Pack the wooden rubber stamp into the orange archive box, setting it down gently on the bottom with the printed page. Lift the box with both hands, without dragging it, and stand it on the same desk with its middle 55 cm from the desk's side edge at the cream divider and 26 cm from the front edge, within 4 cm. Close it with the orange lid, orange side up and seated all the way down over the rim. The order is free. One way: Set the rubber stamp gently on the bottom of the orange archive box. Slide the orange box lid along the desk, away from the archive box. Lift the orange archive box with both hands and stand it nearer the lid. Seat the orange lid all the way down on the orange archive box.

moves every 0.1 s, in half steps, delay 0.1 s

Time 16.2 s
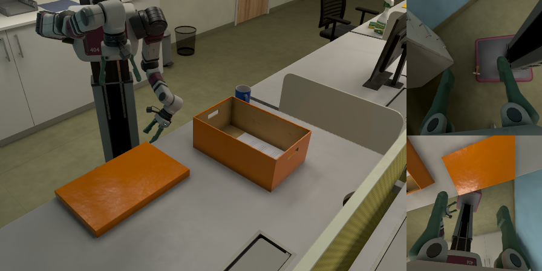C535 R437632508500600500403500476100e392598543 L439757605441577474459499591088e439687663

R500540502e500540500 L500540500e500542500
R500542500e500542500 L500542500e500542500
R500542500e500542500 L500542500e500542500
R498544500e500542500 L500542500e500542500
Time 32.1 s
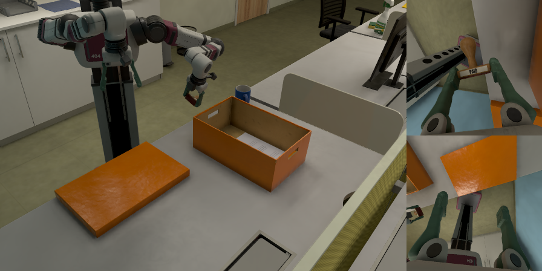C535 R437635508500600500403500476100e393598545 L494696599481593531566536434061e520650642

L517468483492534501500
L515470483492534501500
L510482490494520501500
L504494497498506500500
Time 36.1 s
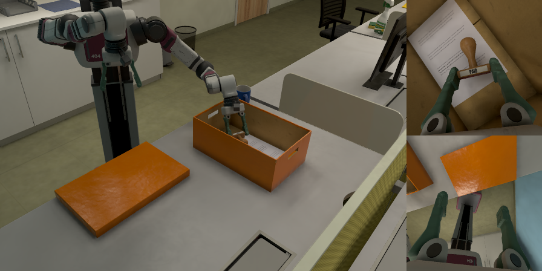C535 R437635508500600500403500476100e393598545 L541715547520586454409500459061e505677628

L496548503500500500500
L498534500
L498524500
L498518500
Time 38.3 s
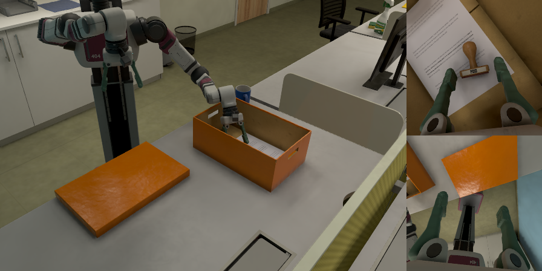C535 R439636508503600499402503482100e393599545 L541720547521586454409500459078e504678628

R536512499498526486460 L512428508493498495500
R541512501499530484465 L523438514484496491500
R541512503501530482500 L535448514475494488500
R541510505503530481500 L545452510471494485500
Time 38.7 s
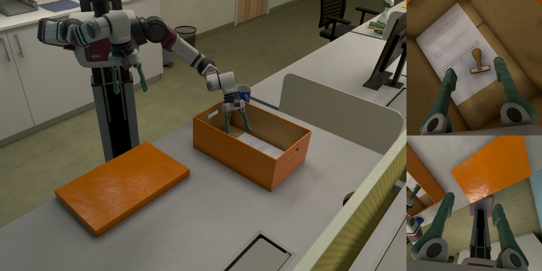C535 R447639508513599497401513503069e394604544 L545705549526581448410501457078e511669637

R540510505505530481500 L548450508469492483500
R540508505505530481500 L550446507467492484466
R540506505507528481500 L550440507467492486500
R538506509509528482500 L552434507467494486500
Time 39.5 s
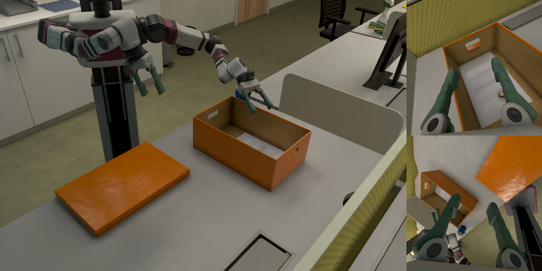C535 R464641511538592495419536547055e397614543 L567676552544541420413496450060e518648652

R532500510515526481500 L549406491478510490500
R530498511515524481500 L547406488482512493500
R526496511514520485500 L538416487489510498500e517472469
R522496510514518487500 L530432488498508500500
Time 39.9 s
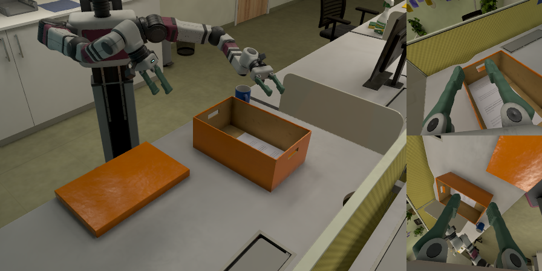C535 R472641514550586497437539567055e398618544 L578653550538525411409494459044e521639648

R520496511512516488500 L528442489503506504500
R523496512514518485500 L528426489507504507500
R525494512518520485500 L529412493514500512500
R523494512520520484500 L527412503519494515500
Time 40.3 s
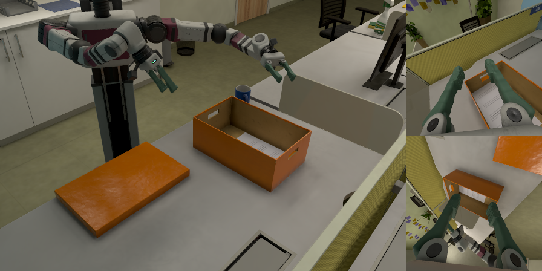C535 R477640516558582498449538578055e398622544 L584640548534531411408493462044e524632638

R521492515518518485500 L523418512521490516500
R519492515518518487500 L516422520519488517500
R519492513518516487500 L509424525515486518500
R516492511516514489500 L505432526513486516500
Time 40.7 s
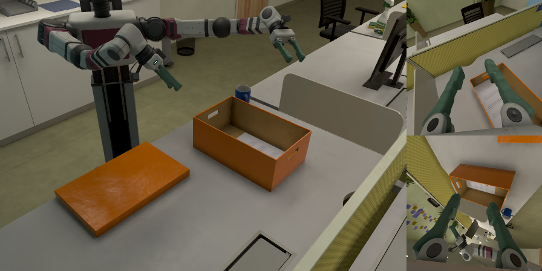C535 R481639519566575500465530589055e399626545 L589622551536547419412487454044e525620625

R512492508513512492500 L500446522510490510500
R509494506509508492500 L497464515505494507500
L497482507
R502500502502500500500
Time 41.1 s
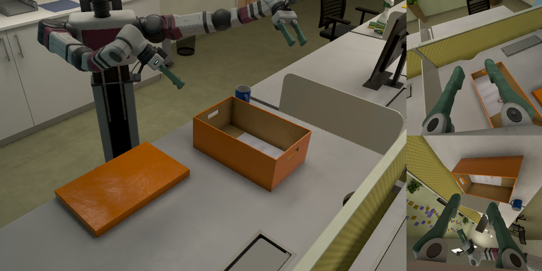C535 R484637521571571501474524593055e399627545 L589612555537554425417483447044e524613621

R500500500
hold
hold
hold
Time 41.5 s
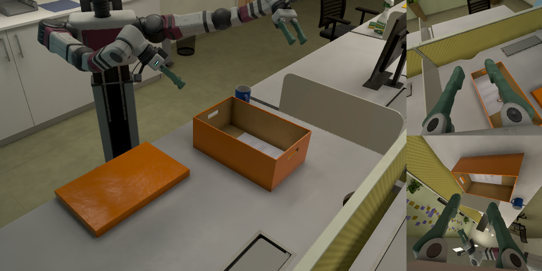C535 R484637521571571502474524594055e399627545 L589612555537554425417483447044e524613621

L496498499
R498500500
hold
hold
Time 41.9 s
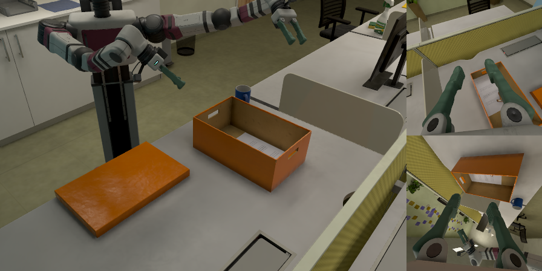C535 R484637521571571502474524594055e399627545 L588612555537554425417483447044e524613621

hold
R498502500 L500502500
R498508500e500512500 L500508500e500508498
R500518500e500520500 L498518500e500518498
R500526500e500528500 L498526500e500526500
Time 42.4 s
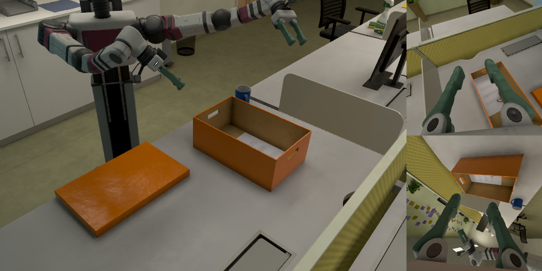C535 R484640521571571502474524594055e399629545 L588615555537554425417483447044e524615621

R500532500e500534500 L500534500e500532500
R500540500e500542500 L500540500e500540500
R500548500e500548500 L500546500e500546502
R500554500e500554500 L498552500e501550508
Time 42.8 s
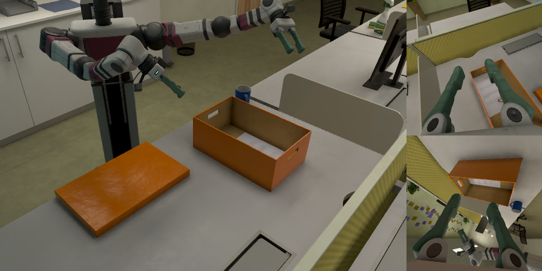C535 R484649521571571502474524594055e399638545 L588623555537554425417483447044e524624621

R500550500e500552500 L498550500e501548506
R500544500e500546500 L500546500e500544502
R498538500e500540500 L500538500e500538498
R498538500e500540500 L498538500e500538500
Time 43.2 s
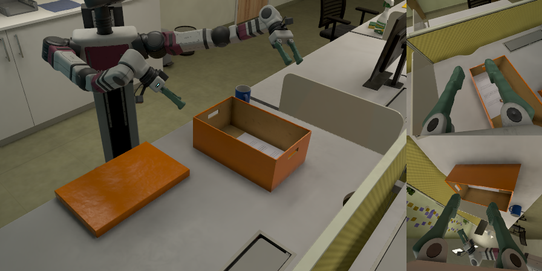C535 R484659521571571502474524593055e399649545 L589634555537554425417483447044e524634622

R500536500e500538500 L498538500e500538500
R500540500e500540500 L498540500e500540500
R500542500e500544500 L498542500e500542500
R500544500e500546500 L500544500e500542500
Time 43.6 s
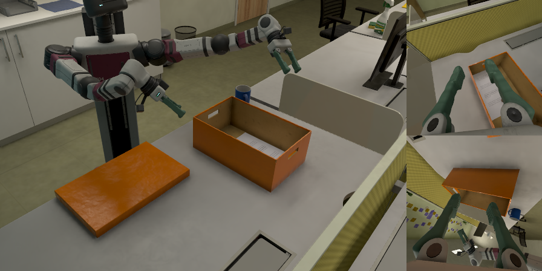C535 R484668521571571502474524594055e399658545 L588643555537554425417483447044e524643622

R500540500e500542500 L500540500e500540500
R498538500e500540500 L498538500e500538498
R498540500e500542500 L498540500e500540500
R500540500e500542500 L498540500e500540500
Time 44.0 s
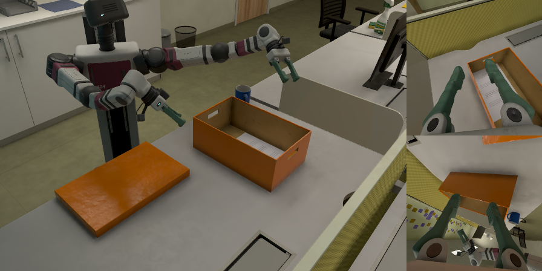C535 R484678521571571502474524594055e399667545 L588653555537554425417483447044e524652622

R500540500e500542500 L500540500e500540500
R500538500e500540500 L500538500e500538498
R500538500e500538500 L500536500e500538498
R498538500e500540500 L498538500e500538500
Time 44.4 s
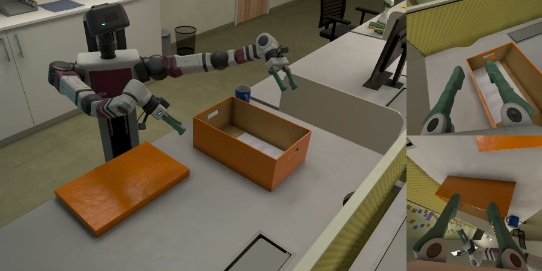C535 R484687521571571502474524594055e399676545 L588662555537554425417483447044e524661622

R498540500e500542500 L498542500e500540502
R500538500e500540500 L500538500e500538498
R500540500e500540500 L500538500e500538498
R500538500e500540500 L498538500e500538500
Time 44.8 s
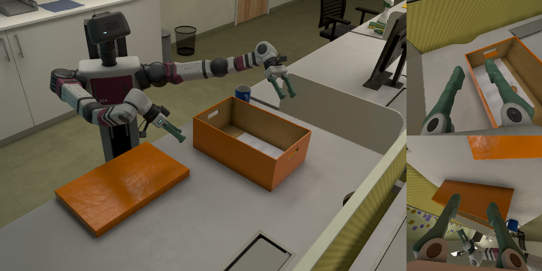C535 R484696521571571502474524594055e399685545 L588671555537554425417483447044e524670622

R500538500e500540500 L498538502e500540500
R500540500e500542500 L500540500e500540498
R498540500e500542500 L500540500e500540498
R498540498e500542500 L500540500e500540500
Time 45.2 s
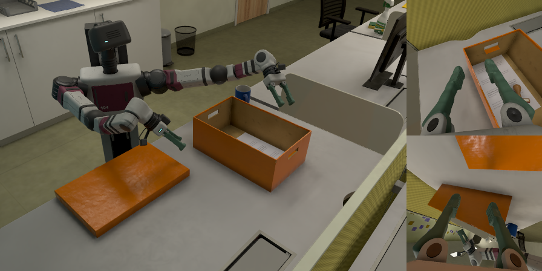C535 R484704521571571502474524593055e399694545 L588678555537554425417483447044e524679622

R500538498e500538500 L498538500e500538500
R500532500e500534500 L498532500e499534496
R500522502e500526500 L500522500e499526492
R498514500 L500514500e499516494
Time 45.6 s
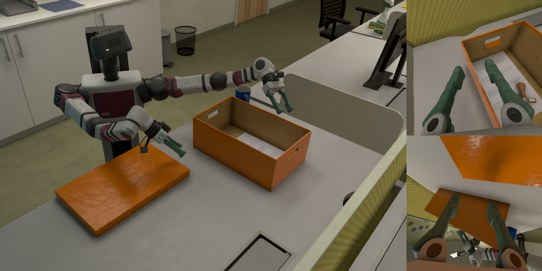C535 R484711521571571502474524594055e399701545 L588685555537554425417483447044e524686621

R498506500
hold
hold
L500502500
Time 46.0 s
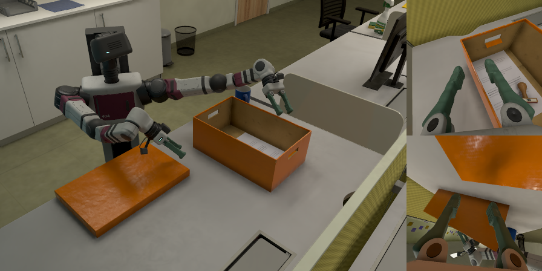C535 R484711521571571502474524594055e399701545 L588686555537554425417483447044e524687621

L500502500
R500502500
R500510500
R498520498
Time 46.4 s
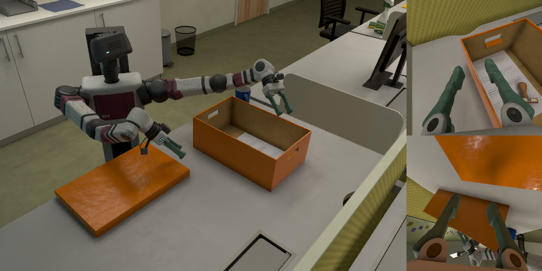C535 R484713521571571502474524594055e399702545 L588686555537554425417483447044e524687621

R497534496
R497544496
R497540494
R495532495
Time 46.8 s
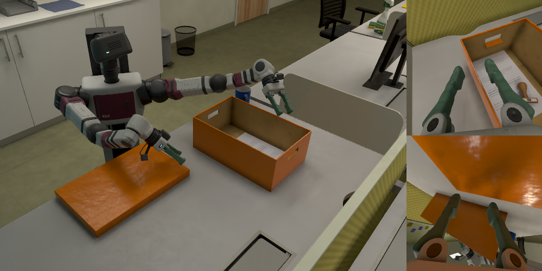C535 R483720520571571502474524594055e398709545 L588686555537554425417483447044e524687621

R493524497
R493516495
R486512490
R475512484
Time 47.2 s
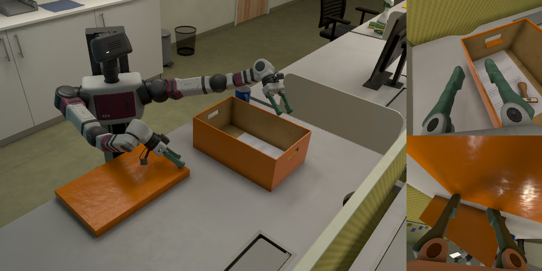C535 R482723520571570502474524593055e397712545 L589686556537554425417483447044e524687621

R459512475 L499500496502500500500
R443512464 L497500494
R429512458
R423512457
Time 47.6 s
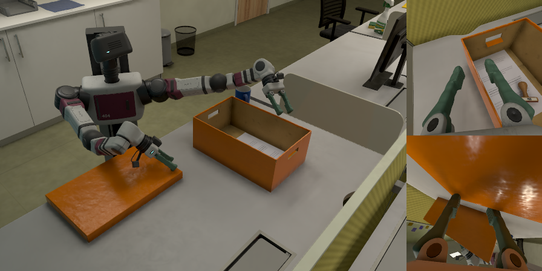C535 R472723514571570502474525593056e391717542 L588686555537555425417483447044e524687621

R427512458
R432512460
R445512467
R461512477 L500500498
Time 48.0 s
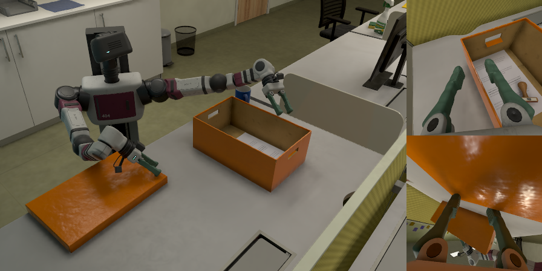C535 R459723508571570502474525593056e382719538 L588686555537555425417483447044e524687621

R477512484
hold
hold
hold
R479512494 L497514494
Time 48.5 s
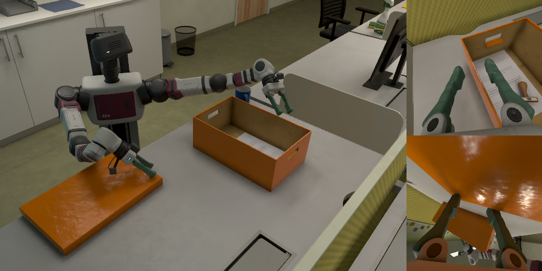C535 R456723506571570502474524593056e381719537 L589686555537555425417483447044e524687621

R465512496 L497530492
R461514499 L496544491
R464514501 L496550491
R474514501 L497544492502498500500
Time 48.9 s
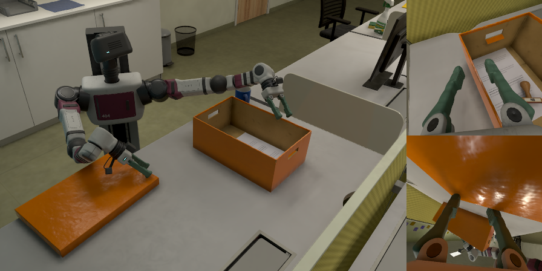C535 R450723507572570501474526593056e377723537 L588695554537555425417483447044e525692625

L497532494
L497516496
L497504496
hold
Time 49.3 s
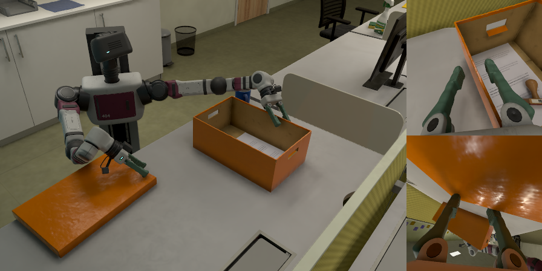C535 R449723507572570501474526593056e376724537 L588699554538555426418484446044e525694628

hold
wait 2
L499502496
L499502494
hold
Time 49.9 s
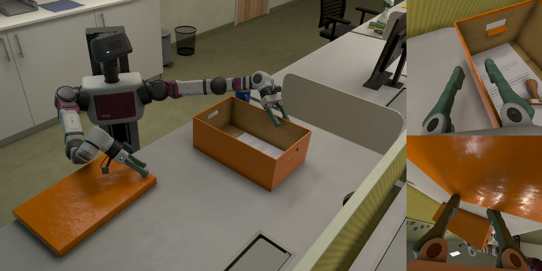C535 R449723507572570501474526593056e376724537 L588700554538555426417484446044e525694627

hold
hold
R495498497 L500488498
R498480500 L502474500
R503454508 L502462502
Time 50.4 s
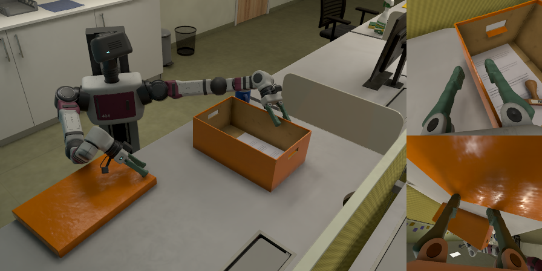C535 R449722507571571501474524593055e376722536 L588697553538555426417484446044e525693626

R513436518502500500500 L503464504
R533436537509498494500 L500496502
R553448555520494488500 L498530500
R562466562526494487500 L498538500
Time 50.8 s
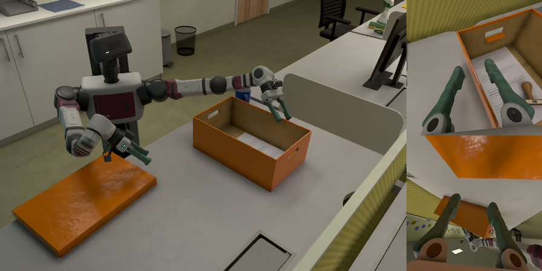C535 R456709515574567508473518595055e381713536 L588696553538555426417484446044e525693625

R562482564528492485488 L498528498498502500460
R558490563529492482500 L496514499498502500460
R555494559529492482500 L498504498500500500460
R555494559529494482500 L497500496
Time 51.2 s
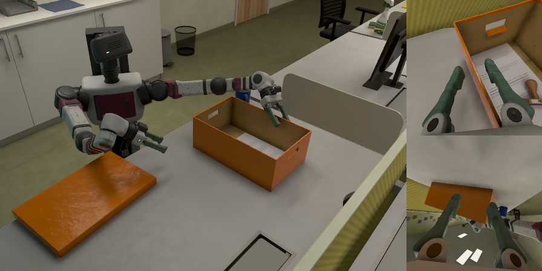C535 R469706528580555526468501595048e389715540 L588699553538555425417484446040e525694628

R556494561530494484500 L500500498500500500461
R555496559526494485500 L500500500
R550496554520494488500
R540496542513496492500
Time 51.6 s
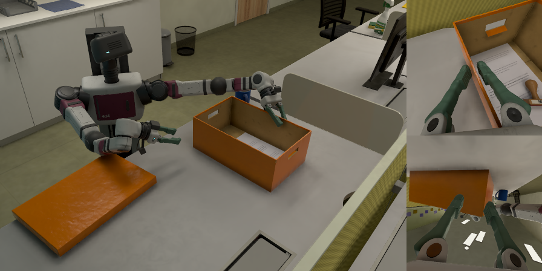C535 R481705541583540539463486592043e397718547 L588699553538555425417484446006e525694628

R527498528507498495500
R513500514
hold
hold
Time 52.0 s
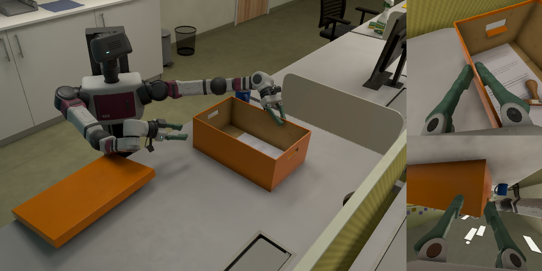C535 R485704545584536541462484591043e399719549 L588699553538555426417484446004e525694628

R500500498
hold
L500500500
L502498502
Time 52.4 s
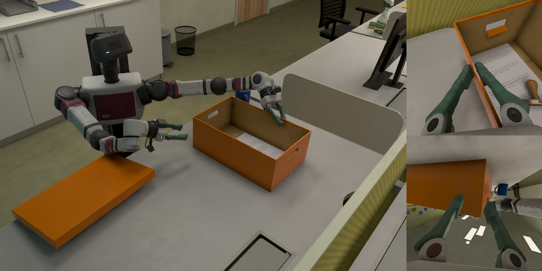C535 R485704545584536541462484591043e399719549 L588700553538555426417484446004e525694628

hold
hold
hold
L496494499502500500500
L495490495504500497500
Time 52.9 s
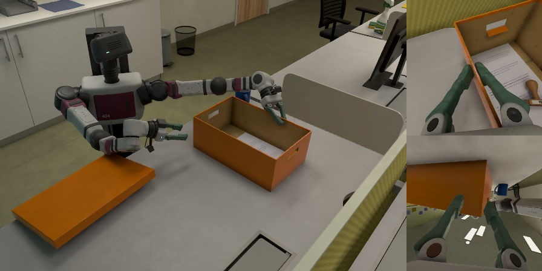C535 R485704545584537541462484591043e399719549 L588699553538555426417485446004e525694627

R500498500 L493486493504502497500
R500498498500500502500 L490482492505502495500
L488476492507500493500
R500498500500500502500 L488470490509500492500
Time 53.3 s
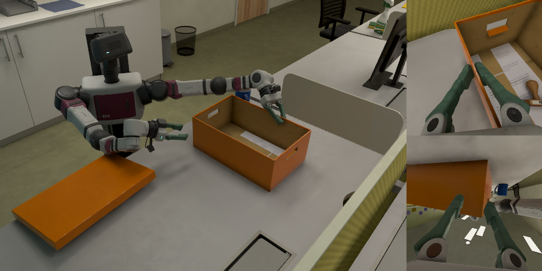C535 R486704545583537541462483591043e399718549 L587696552540557428417490445004e525692625

R500498500498500502500 L485466484510502490500
R500498498499500504500 L480466481510502490500
L480464481510500490500
R500498500498498502500 L478464480510500488500
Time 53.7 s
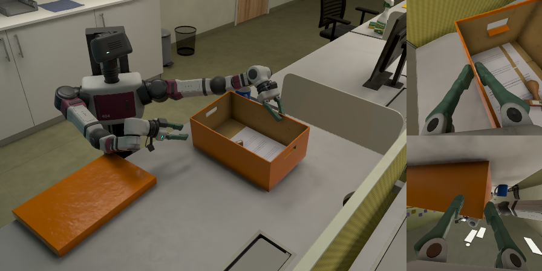C535 R486704544582540541463483591043e399716548 L583689548545560434416503445004e524689619

L478464480510500488500
R500498500 L480466479510500490500
R500498498500500502500 L480470481509500492500
L481474483509500492500
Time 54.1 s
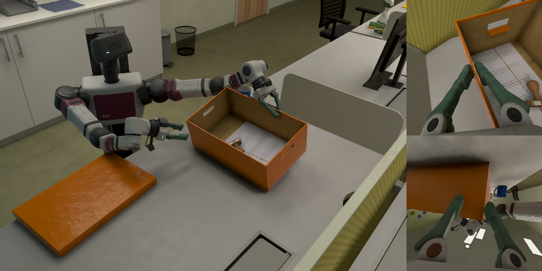C535 R486704544581541542462483591043e400714548 L579682543551561439417515446004e523687612

L485480486507500495500
L488484488505500495500
L488486490504500497500
L491488494502502498500
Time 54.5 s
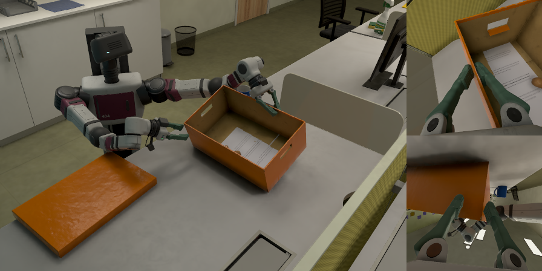C535 R486704544581541542462483591043e399714548 L576679541554562443418522447004e521685607

hold
L498496500500500500500
hold
L498498500
